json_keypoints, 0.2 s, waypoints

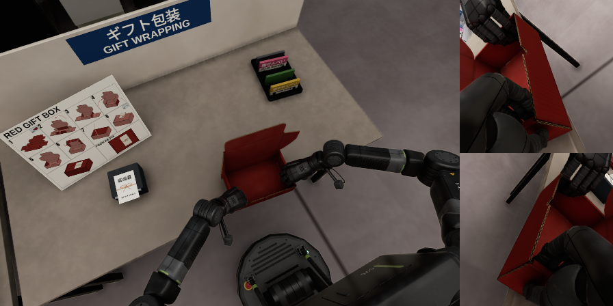R 387 -118 831, 7 3 -100, 12 99 4, 7, tips 15 36 125, 21 58 126, 4 59 126, -13 60 122, -28 58 109. L 401 125 839, 16 0 -99, -3 100 0, 6, tips 16 -39 122, 21 -59 124, 4 -62 124, -12 -64 123, -28 -65 110. Base. Camera 233 237 1818, 34 -18 -92, -44 -90 1
{"right": {"points": [379.3, -122.0, 950.6, 385.4, -132.0, 830.4, 388.8, -104.8, 831.5], "thumb": [15.1, 36.3, 124.8], "index": [21.0, 58.3, 125.7], "middle": [3.8, 59.0, 125.7], "ring": [-12.6, 60.0, 121.7], "little": [-27.8, 58.1, 109.1]}, "left": {"points": [381.3, 124.6, 957.7, 400.3, 137.9, 839.3, 401.0, 111.6, 839.4], "thumb": [16.1, -38.8, 121.9], "index": [20.7, -58.6, 124.0], "middle": [4.1, -61.6, 124.3], "ring": [-12.2, -63.9, 122.7], "little": [-28.1, -65.5, 109.7]}, "base": [0.0, 0.0, 0.000]}

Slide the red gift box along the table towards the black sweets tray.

{"right": {"points": [383.4, -122.6, 949.8, 390.0, -128.9, 829.7, 392.4, -109.1, 830.5], "thumb": [16.1, 47.2, 120.2], "index": [20.5, 50.5, 122.8], "middle": [3.8, 54.7, 123.7], "ring": [-12.6, 57.3, 120.8], "little": [-26.8, 57.6, 109.1]}, "left": {"points": [382.8, 124.8, 955.8, 401.9, 135.1, 837.3, 402.4, 115.1, 837.4], "thumb": [17.1, -47.7, 118.9], "index": [20.3, -53.0, 122.2], "middle": [4.0, -59.0, 123.3], "ring": [-11.9, -61.7, 121.7], "little": [-28.0, -64.1, 109.4]}, "base": [0.0, -0.1, -0.001]}
